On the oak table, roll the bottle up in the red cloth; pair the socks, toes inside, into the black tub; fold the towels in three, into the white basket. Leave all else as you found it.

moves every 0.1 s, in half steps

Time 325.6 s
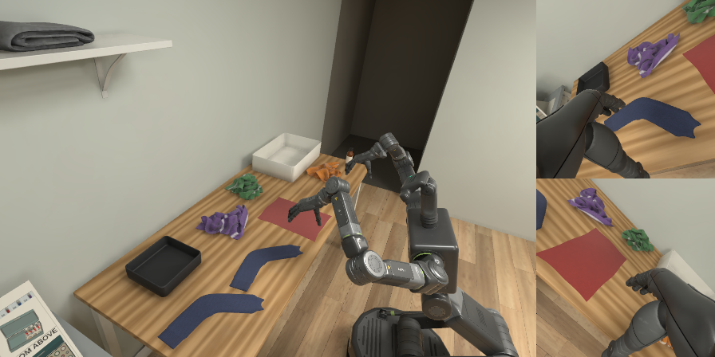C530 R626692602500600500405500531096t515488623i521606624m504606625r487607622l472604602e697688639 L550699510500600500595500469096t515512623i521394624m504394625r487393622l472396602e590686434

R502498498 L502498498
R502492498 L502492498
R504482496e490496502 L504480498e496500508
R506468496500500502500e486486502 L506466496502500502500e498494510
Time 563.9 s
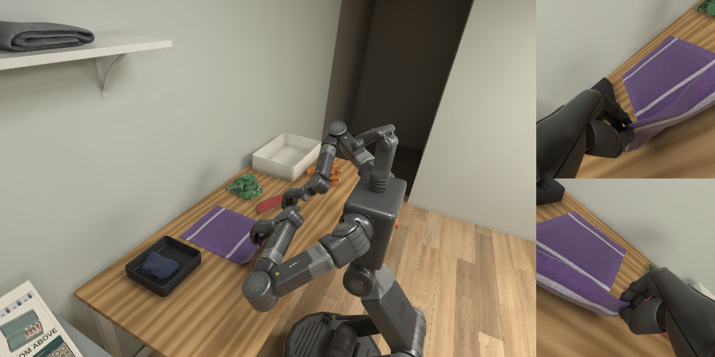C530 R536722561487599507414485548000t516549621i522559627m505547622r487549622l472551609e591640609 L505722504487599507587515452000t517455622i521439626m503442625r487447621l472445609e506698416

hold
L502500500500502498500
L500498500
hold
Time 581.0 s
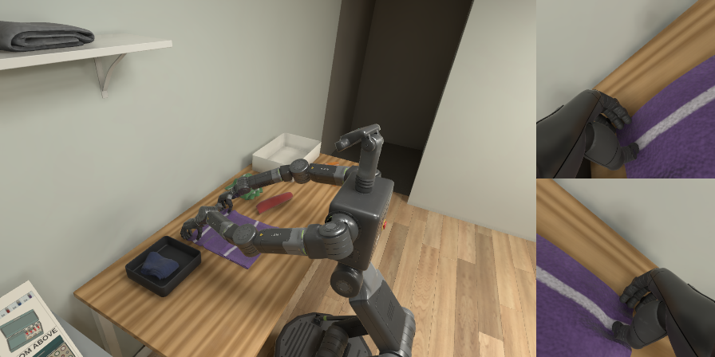C530 R454758602497600502413497548028t515526624i521568625m504569625r487567622l472568610e550681584 L423758546497600501587503452026t515472624i521431625m504431625r487433621l472431610e493695472

Rt503532488i500484495m501491497 Lt504465485i499519494m501510497
Rt503524490i500487496m501492498r500497500l500498500 Lt503478490i499513496r500503500l501503500
Rt501510496i500493498m500495499r500497500l500497500 Lt501490496i499508498m500504499r500503500l500503500
Rt500502500i499495499m500499501r500496500l500496500 Lt501497499i500505499m500501500r500504500l500504500
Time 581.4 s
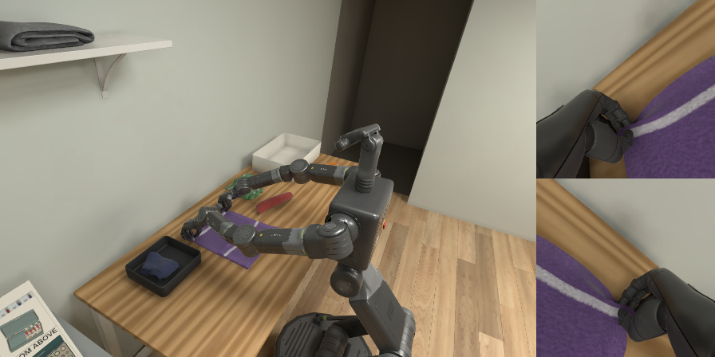C530 R454759602497600502413497548002t516545619i521561624m505561623r487563622l472565610e550682584 L423758546497600502587503452002t516455619i520439624m505438623r487437621l472435610e493696472

Rt500499502i499496500 Lt500500501i500504500m500501501r500504500l500504500
Rt500497502i500497500m500500501r500497500l500498500 Lt500502502i500503500m500500501
Rt500495503i500499500m500501501r500500499l501500500 Lt500505502i500501500r500500501l500500499
Rt499491503i500501500r500502500l500502500 Lt499512504i501498501m500499501r500497500l500497500
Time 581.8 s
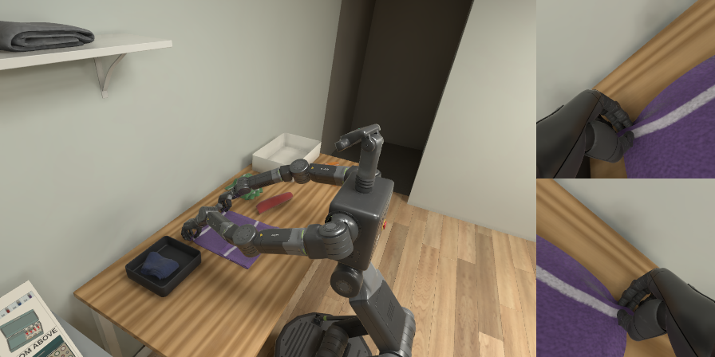C530 R454758602497600502413497548004t516542621i521561625m504561624r487559622l472562610e550681584 L423758546497600502587503452004t516457621i520439624m504438624r487440622l472438609e493696472

Rt499489503i500502501m500501501r500504500l500503500 Lt499514504
Rt499492502i500500501m500500501r500501500l500501500 Lt499509503i501499501m499500501r500499500l500499500
Rt500500501m500501500r500497500l500497500 Lt500499500i500501499r500504500l500504500
Rt501509498i500496499m500499500 Lt501486496i499507498m500503499
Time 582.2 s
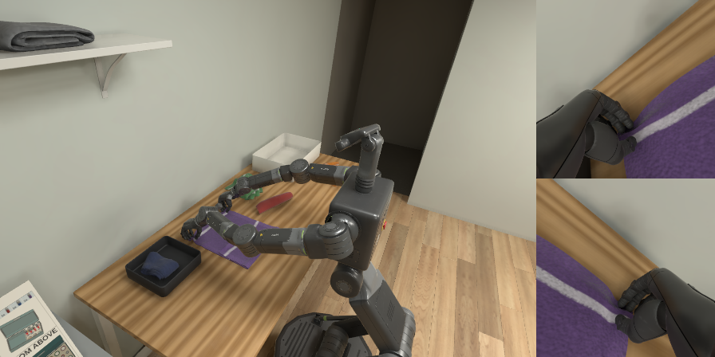C530 R454758602497600502413497548011t515536623i521561625m504562625r487561622l472563610e550681584 L423758546497600502587503452012t515465623i521438625m504438625r487438622l472437609e493695472

Rt502515495i500493497m500497499r500496500l500496500 Lt503477491i499512496m501506498
Rt502515495i500492497m500496499 Lt503476489i499513495m501506497
Rt502515494i499491497m500496499 Lt504474487i499515494m500507497r500501500l500501500
Rt502519492i499489496m500495498 Lt504472484i499517493m500508497r500501500l500501500
Rt504529484i499482493m500492497r500499500l500499500 Lt505469482i500519492m500509497l500502500
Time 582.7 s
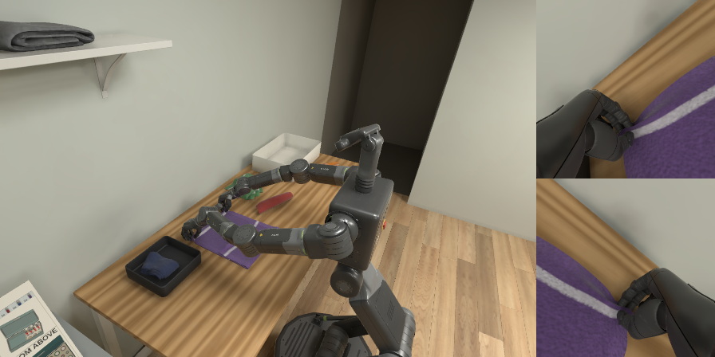C530 R454758602497600502413497548002t515543622i521560625m504559624r487557622l472559610e550682584 L423758546497600502587503451001t515457621i520441624m504441624r487442622l472440609e493696472

Rt505531482i499481492m500491496 Lt505469481i500521492r500502500
Rt505532480i499479491m500490496r500498500l500498500 Lt505468480i499521491m501509496l500502500
Rt505533480i499478491 Li497522491m501509496r500502500l500502500
Lt505468480m500510496r500502500
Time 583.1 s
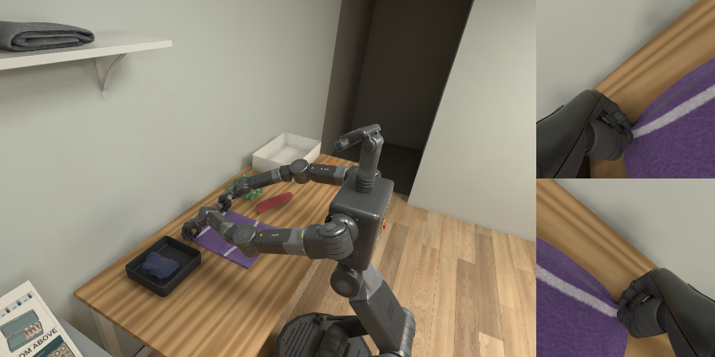C530 R454758602497600502413497548000t517545622i524559625m503557623r487556622l472558610e550682584 L423758546497600502587503451000t514456621i517440625m504443623r487444622l472442609e493696472

Rm501491496r500499500l500499500 Li503523490
Rt503532479r500498500l500498500 Lm501509496
Rm501490496 Lt506467480r500501500l500501500
hold
Rt503532480 Lm501509496
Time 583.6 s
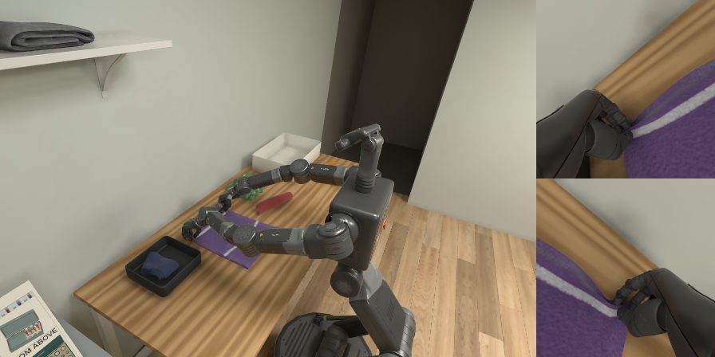C530 R454758602497600502413497548000t518547621i530557624m503556624r487554622l472555610e550681584 L423758546497600502587503451000t514455621i517440625m504443624r487446622l472444609e493696472

Rr500499500 Li503524490
R504494498 L504496496
R508484496500500502500t504532479l500499500 L508484494t506467480
R512468494 L512468494500500502500m501510496
R516452490502500504500m501489495e515452534 L516454494502500504500i499525489r500501500l501501500
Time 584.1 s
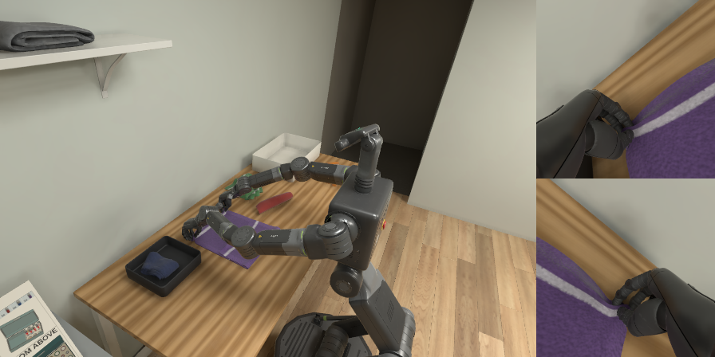C530 R455756602496600502413496548000t517547621i530557625m503557624r487553622l472555610e552679587 L424756545497600501587503452000t516455621i521440625m504443624r487446622l472444609e492696469

R520444488e517448532 L518444492
R522442488502500504500e517448530 L520442490502500504500
R522446488502500504500e521454528 L520444488502500504500t504467480i497526489m501510496r500501500l500501500
R524450487502500504500e521456526 L522450488504500504500
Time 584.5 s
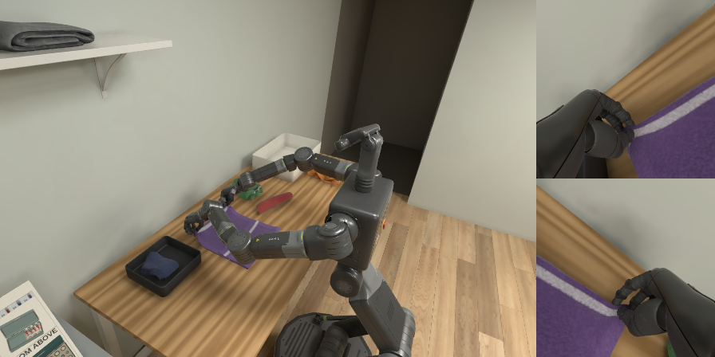C530 R458746600494600504413493548000t517547621i531557625m503557624r487553622l472554610e555668594 L427746544494600503587507452000t517454621i523440626m504444624r487447622l473445609e489694461

R526454485502500504500 L526454487504500504500t504467479m501510495e487488460
R530454483502500506500 L530454485504500506500i497527488m500511495r500501500l500501500
R536458481504500508500 L536458481504500508500
R541458477506500510500 L541458477504500510500
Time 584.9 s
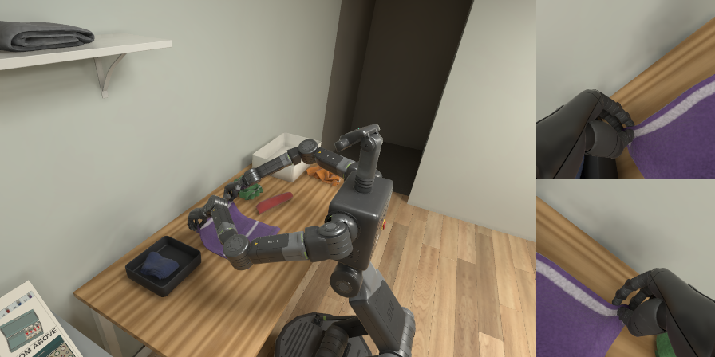C530 R463738597490599506413488548000t517547621i531557625m503557624r487553622l472554610e561660599 L432738541490599506587512452000t517454622i522440626m503445625r487448622l472446609e487693452

R547460475506500512500 L545460475506500512500t504466479
R551460471506500512500 L549460473506500512500m502510495
R553464471506500512500e539478527 L553466471506500512500r500501500
R553470469508500512500e535484523 L555468471506502514500t504466478
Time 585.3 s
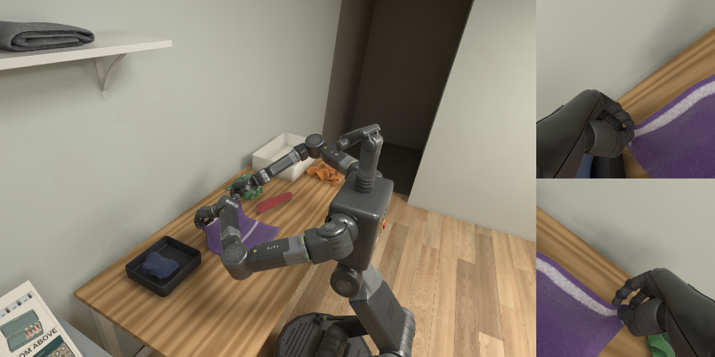C530 R471731593483598510414480548000t517547621i531557625m503557624r487553622l472554610e568656605 L439731537483598509586520453000t517454622i522439626m503445625r487448622l473447609e486694442

R553476471508500514500e532488521 L555476471508502514500
R553486471506500514500 L553484471508500512500
R551490473506500512500 L551490471506500512500
R551498473506500512500 L551496473506500512500
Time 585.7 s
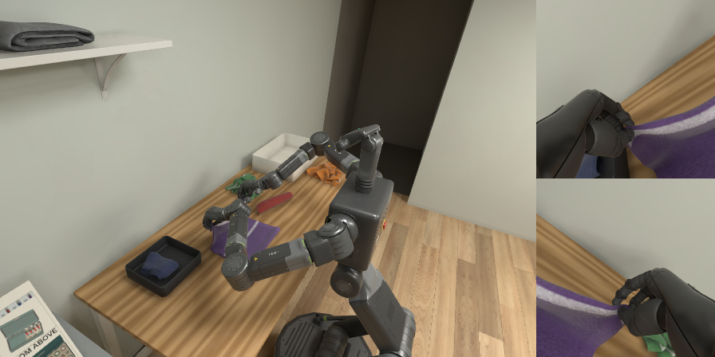C530 R481727587473595515417469546000t517548621i531557625m503557624r487553622l472554610e575655609 L450727531473595515583531454000t517453622i522439626m504445625r487449622l473447609e488696433

R551504471506500512500t504532480 L551504473506500512500e511512464
R553510471506500512500 L553508473506500510500
R553514471506500510500e510516508 L553514471506500510500
R553518473506500510500 L553516471506500512500i497528487
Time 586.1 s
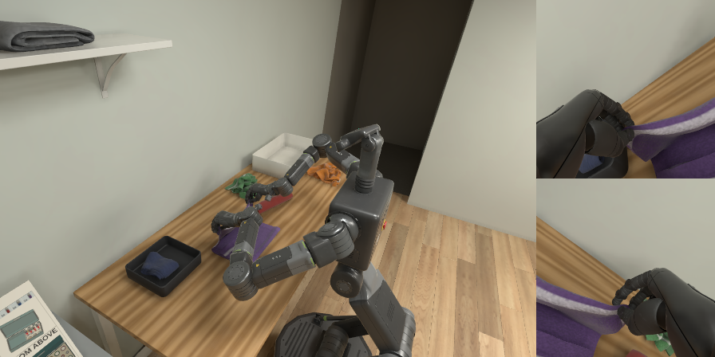C530 R491728582466592519420461545000t517548621i531557625m503557625r487553622l472554610e578659612 L460728526466592519581539456000t517453622i522439626m504445625r487449622l473447609e490699426

R551518471506500510500i489480491 L551520471506500512500
R549520473506500510500 L549520473506500512500
R545522475506500512500e500532500 L545522475504500510500
R541524477504500510500i494476489e498532498 L543522477504500510500
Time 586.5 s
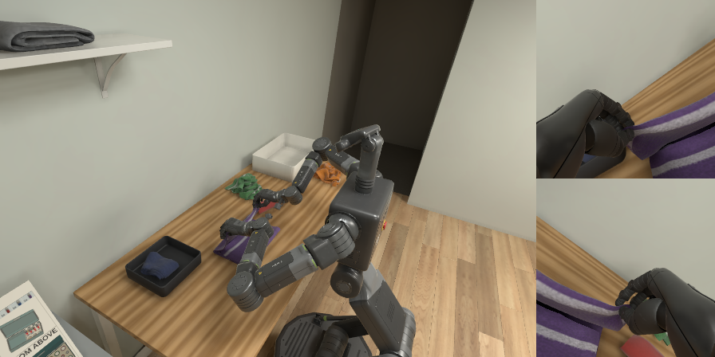C530 R500732577459588523423453543000t515549621i525559626m502557624r487553622l472554610e579664612 L469732521459588523577547457000t517453622i522439626m504445625r487449622l473447609e494704421

R537526477504500510500t506530480e500538500 L538524479504500508500
R536530479504500508500e506554500 L536532481504500508500
R534536483506500508500e508560500 L532538483504500508500
R530542485504500508500e510562498 L532542485504500508500
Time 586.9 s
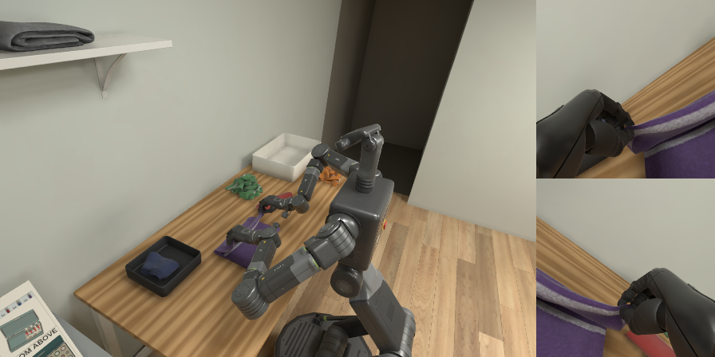C530 R506738573454585526426447541000t514550621i521560626m502557624r487553622l472554610e580673612 L475738517454585525575552459000t517453622i522439626m504445625r487449622l473447609e498708417

R528548485504500508500i499474488e512566496 L528546485504500508500
R526548485504500508500e512564492 L526546485504500508500
R524544487504500506500 L522544488504500508500
R520538490504500506500 L520538490
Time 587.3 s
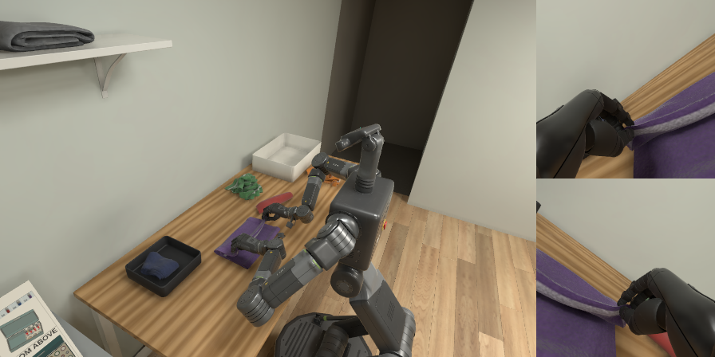C530 R511747570450582528428443540000t514550621i521560626m502557624r487553622l472554610e581685611 L480747515450582528572557460000t517453622i522439626m504445625r487449622l473447609e503713414

R514528494e510534496 L514528494502500504500
R508514496 L508514496
hold
hold
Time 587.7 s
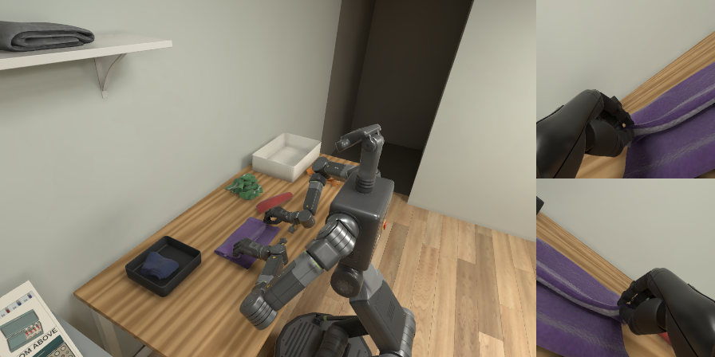C530 R513751570449581529429441539000t514550621i521560626m502557624r487553622l472554610e583689610 L482750514448581528571559461000t517453622i522439626m504445625r487449622l473447609e505715414

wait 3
R500498500
R498498502
hold
hold
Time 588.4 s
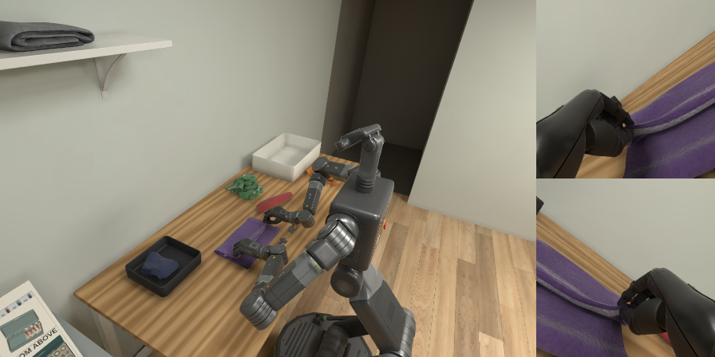C530 R512751570449581529429441539000t514550621i521560626m502557624r487553622l472554610e583689610 L482750514449581528571559461000t517453622i522439626m504445625r487449622l473447609e505715414

hold
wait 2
R506502496502500504500 L506502496502500504500
R512506494504500508500e512524498 L510504494504500508500
R518510492504500512500e518536496 L514508490506500510500
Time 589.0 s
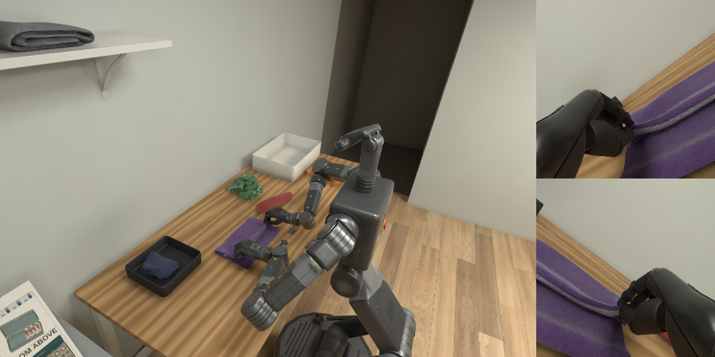C530 R513751569446579530431439538000t514550621i521560626m502557624r487553622l472554610e583691610 L482751513446579529569561462000t517453622i522439626m504445625r487449622l473447609e506716413

R520510494506500512500e520536496 L516508490506500512500
R516508494506500510500e518532496 L516508490504500510500
R512506496504500508500e516526496 L512506494504500508500
R508502498e512516498 L506502496
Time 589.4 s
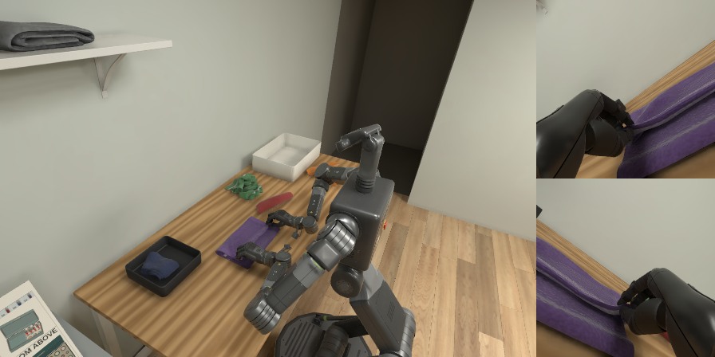C530 R516753568442574532435433536000t514550621i521560626m502557624r487553622l472554610e587697609 L485753511442575532565567464000t517453622i522439627m504445625r487449622l473447609e508718412

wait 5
L500500500
hold
hold
L500498500
hold
hold
Rt506527483i498476490m503490496 Lt503470482i497526489m501510495r500499500
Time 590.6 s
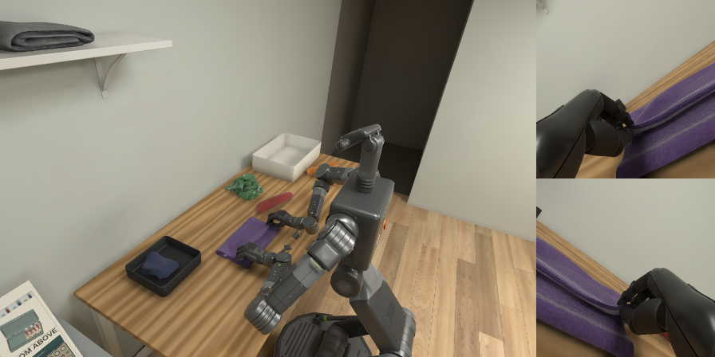C530 R516753568441574532435433536000t514550621i522560626m502557624r487553622l472554610e587698609 L485753511441574532565567464000t517453622i522439627m504445625r487449622l473447609e508718412

Rt503511494i499485494m502495498r500503500l500503500 Lt501485492i498517493m501505497r500496500l500497500
R500496500500500498500t500491502i498497498m502502500r500508500l501506500 L502496500498500498500t498507501i498505498m500497500r500491500l500494500
R502494500498500496500t498486503i496498499m501501500r500506500l500506500 L502492500498500496500t497511503i498503499r500493500
R500490500498500494500t499478504i497504500m501508501r500509500l499510500 L500490500498500496500t497519503i498498499m500491500r500491500l500492500
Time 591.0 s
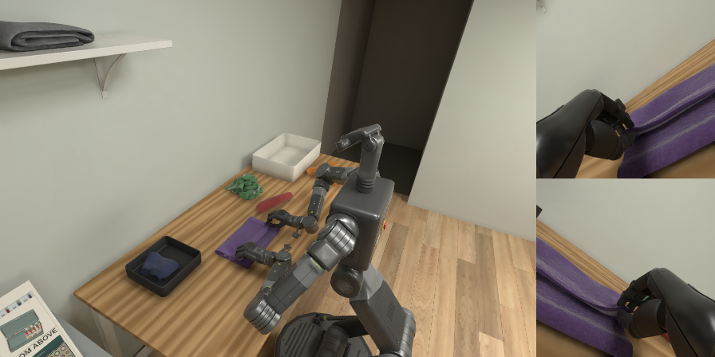C530 R516752568443576532434434537005t515540623i522559625m504559625r487559622l472560610e587697609 L485752511443576531566565464004t516460624i521441626m504442625r487442622l472441609e508718412

R500490498498500494500t499484503i498501500m501503501r500503500l500504500 L500490498498500494500t498513502i499500499m500496500r500497500l500496500e490488500
R500490498496500494500t500486501i498508500m501509501r500507500l501507500 L500490498496500494500t499511500i500494499m500493500r500493500l500492500
R500490500496500494500t500499500i499503499m500504500r500502500l501502500 L500490500496500492500t500501500i500498500m500499500r500498500l500497500
R500490502496500492500t500497499i499509499m500510499r500507500l500507500 L500490500496500492500t501504500i500493500m500494500r500493500l500492500
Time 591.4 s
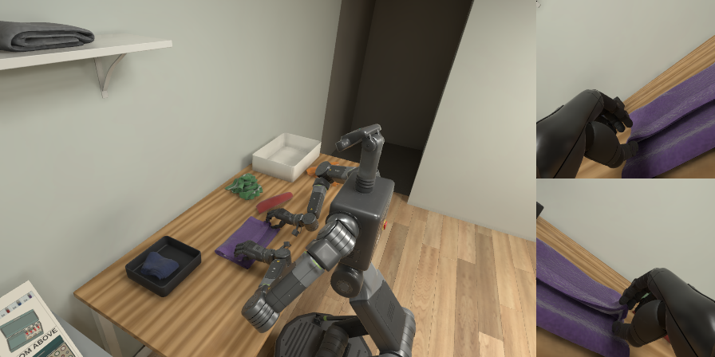C530 R516751568446578530431438538025t515526625i520566625m504566625r487565622l473567610e588696610 L485751511446579530569562462021t514472624i521436625m504436625r487436622l472434609e506716412

R500490500496500492500t500501500i500504500m500506500r500503500l500503500 L502490500496500492500t501501500i500497500m500497500r500497500l500496500
R502490500494500490500t500494500i500509500m500511500r500507500l500508500 L502490500496500492500t500507500i500492500m500492500r500492500l500492500
R500490500494500490500t500497500m500506500r500504500l500504500 L500492500494500490500t500502500i500498500m500499500r500498500l500498500
R500490500494500488500t500492500i500510499m500511500r500508500l500508500 L498490500494500486500t500506500i500494500m500494500r500494500l500494500
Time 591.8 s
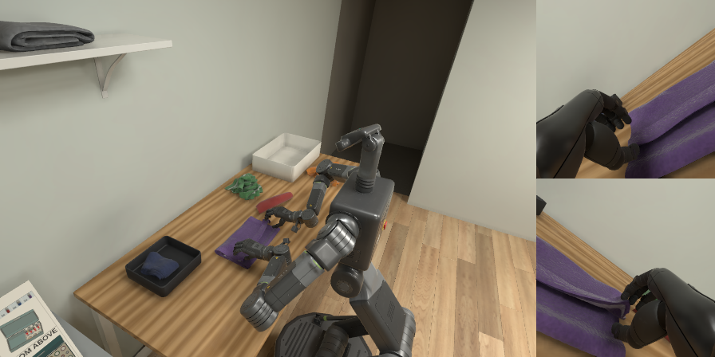C530 R517750568450582527428443540038t515523625i520575625m504575625r487571622l472574610e589693611 L485750511450582527572557460031t515476624i521430625m504430625r487429622l472427609e505714412

R500490500492500484500t500497500i500505499m500505500r500503500l500503500 L498490500492500484500t500502500i500498500m500498500r500498500l500498500
R500490500490500480500t500493500i500508499m500508499r500507500l500507500e498470510 L500490500490500480500t500507500i500493500m500493500r500493500l500493500
R500490502487500476500i500504500r500504500 L500490502485500476500t500502500i500498500m500498500r500498500l500498500
R498490500485500474500t500494500i500502501m500502500r500506500l500506499 L500490502485500474500t500507500i500493500m500494500r500494500l500494500
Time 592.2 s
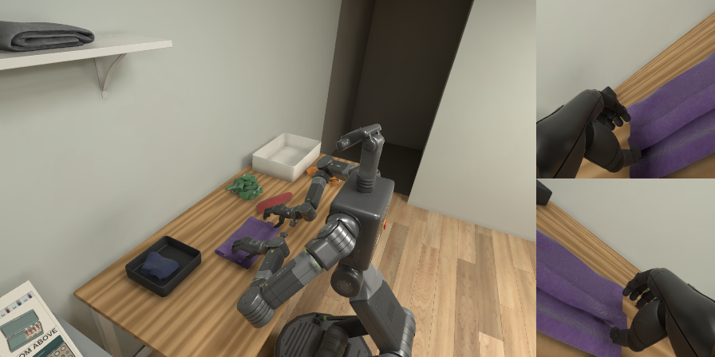C530 R517748568463590521421457544054t515516625i520584624m504585624r487579622l472581610e588688613 L485748511463591520579542456041t515481624i521425625m504425625r487424622l472422610e502712413

R500492500485500474500t500495500i500499501m500498501r500504500 L500492502485500474500t500502500i500498500m500499500r500498500l500499500
R500492500487500476500t500495500i501500501m500499501r500505500l500504500 L500492500487500476500t500507500i500493500m500493500r500493500l500493500
R500494500490500480500 L500492500490500480500t500506500i500494500m500494500r500494500
R500494500 Ll500495500
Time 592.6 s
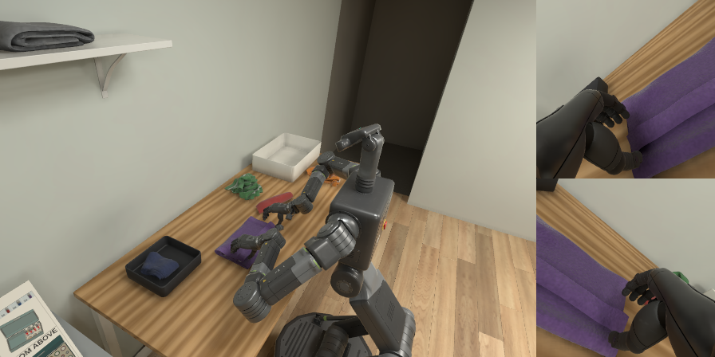C530 R517747568477596513416473547058t514511625i521584625m504583625r487584622l472586609e589683614 L486747511477596513584527454055t515488625i521418625m504418625r487418622l472415610e499709415

hold
Ri500499500
hold
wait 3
R492500502496500492500 L496500504496500492500i500501500e488490508
